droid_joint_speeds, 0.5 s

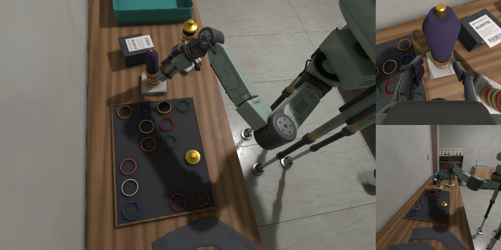R joints -40 102 77 112 109 76 125, 801 -180 131, 63 -18 -75, -34 -94 -6, 68. Torso joints 559. Base. Camera 881 383 841, -17 -39 -91, -98 20 9

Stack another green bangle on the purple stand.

[-0.30, -0.01, 0.05, 0.24, 0.15, 0.24, -0.44, 0.43, 0.000, 0.000, 0.000, 0.000]
